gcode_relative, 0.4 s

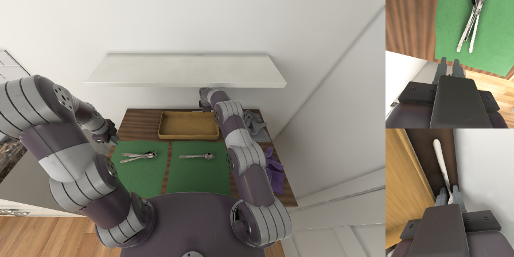R 692 -94 19, 35 -11 -93, 93 0 36, 17. L 390 381 110, 13 0 -99, -99 0 -13, 18. Base. Head 0 52. Camera 18 1 687, 61 0 -79, 0 -100 0

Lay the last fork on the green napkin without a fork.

T1 G91 G1 X-0.5 Y-0.5 Z-0.9 A0.0 B0.1 C0.0 S8.9
T2 G91 G1 X-0.3 Y0.1 Z0.1
